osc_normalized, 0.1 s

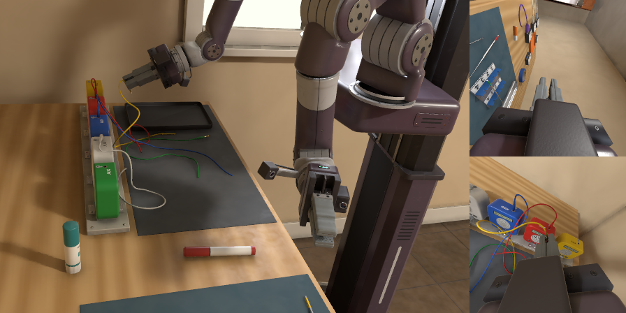R 564 -135 146, 89 20 -41, 41 -73 55, 5. L 257 503 181, 20 98 -1, 1 1 100, 10. Camera 511 1019 602, -18 -85 -49, -98 14 11

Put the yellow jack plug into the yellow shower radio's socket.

[0.025, -0.057, -0.002, -0.099, -0.061, 0.018, 1.00, 0.000, 0.000, 0.000, 0.000, 0.000, 0.000, 0.79]
